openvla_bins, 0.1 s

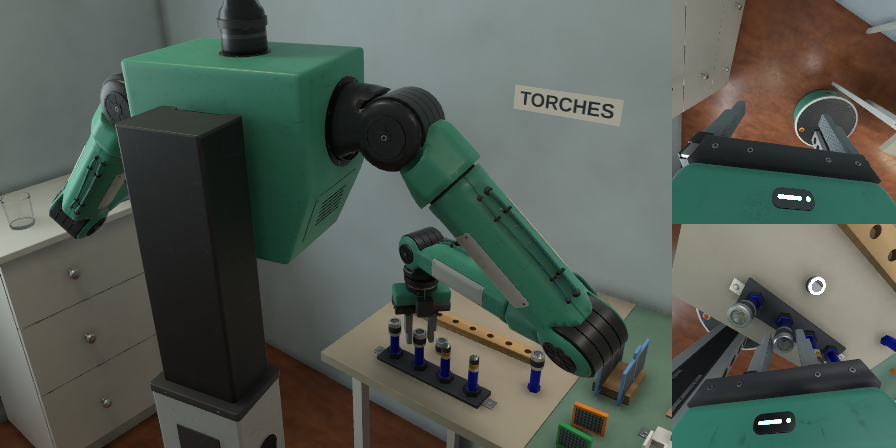R 174 233 1310, 3 90 44, 100 -7 6, 34. L -366 -76 1705, 4 90 44, 89 17 -42, 110. Base. Camera 1661, -4 -90 -44

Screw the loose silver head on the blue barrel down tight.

128 128 128 127 89 109 81 128 128 128 128 128 128 255 128 128 128
